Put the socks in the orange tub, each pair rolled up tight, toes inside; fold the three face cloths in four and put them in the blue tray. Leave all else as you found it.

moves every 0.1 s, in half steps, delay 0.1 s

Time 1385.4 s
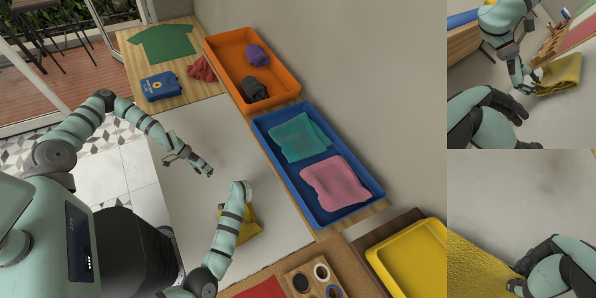C559 R525718315523589461494541591003t513532604i517548605m504548605e491664244 L486707344528594479413534535034t513484605i518437605m504437606e392649393

R499496496500498500500t500494500i500505500m500504500
R499496496t500497500i500503500
R496496504
R494496514m500501500
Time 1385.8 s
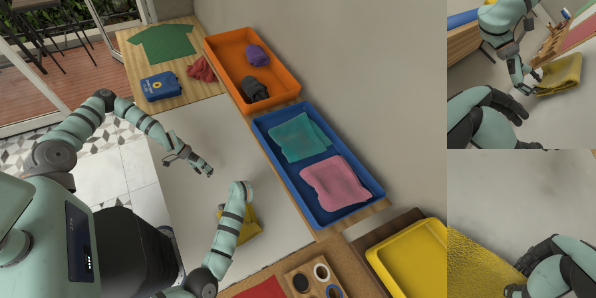C559 R525718315523589462492541591015t513525605i517553605m504553605e491664243 L486707344528594479413534535034t513484605i518437605m504437606e392649393

R491498519
R489498521m500501500
R491494519506502500500
R491492517508504500500t500499500i500501500m500501500
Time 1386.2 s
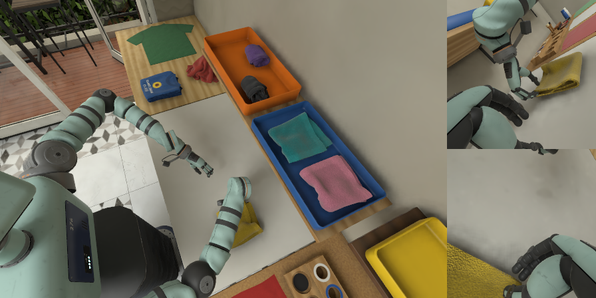C559 R524718319523589461492541591017t512524605i517554605m504554605e489662248 L486707344528594479413534535034t513484605i518437605m504437606e392649393

R489492515510504502500
R490490512510506502500t500498500i500502500m500502500
R489482502511512501500
R489472491511520501500t500498500i500502500m500502500
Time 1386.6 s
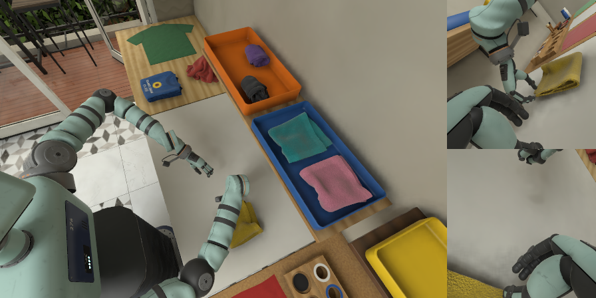C559 R522717323520592467495535594019t512524605i518555605m504555605e488663249 L486707344528594479413534535034t513484605i518437605m504437606e392649393

R489468485513522502500t500498500i500502500m500502500
R488468484513524502500i500502500m500502500
R489468485511524503500t500498500i500503500m500503500
R488468487511524503500t500498500m500502500e513500472
